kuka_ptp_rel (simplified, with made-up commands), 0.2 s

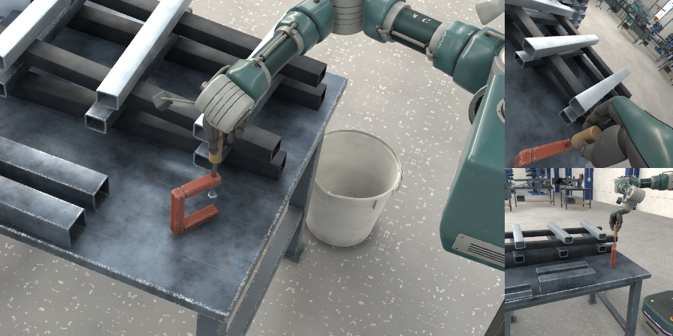R joints 86 22 -96 98 64 -114 145, 529 -70 870, 1 0 -100, 31 -95 0, 17, tips 15 33 124, 21 64 125, 4 65 125, -12 63 122, -28 64 110. Torso joints 632. Camera 158 906 1923, 20 -66 -73, -92 -37 9

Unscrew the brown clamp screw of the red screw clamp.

PTP_REL {A1 0.86, A2 2.01, A3 -1.24, A4 3.86, A5 -3.03, A6 3.36, A7 -6.23}
GRIP(0.5)
SET_thumb({thumb_x 0.5, thumb_y 1.5, thumb_z -1.1})
SET_index({index_x -0.4, index_y -1.7, index_z -0.7})
SET_middle({middle_x -0.1, middle_y -1.1, middle_z -0.9})
